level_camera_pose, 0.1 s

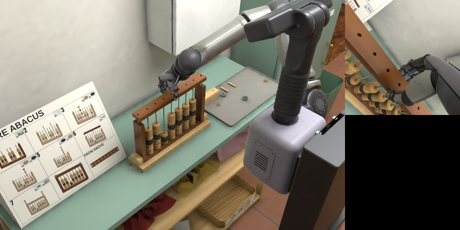R -11 853 1066, 9 99 4, -71 4 70, 35, tips 13 14 104, 18 61 106, 3 61 105, -11 62 102. Base. Camera 1086, 0 66 75, 100 0 0
R497713517509599504429504570035t500500500i500500500m500500500r500500500 B500500500

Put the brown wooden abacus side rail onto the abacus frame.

R497714517509599504429504570020t500517497i500490498m500494498r500498499
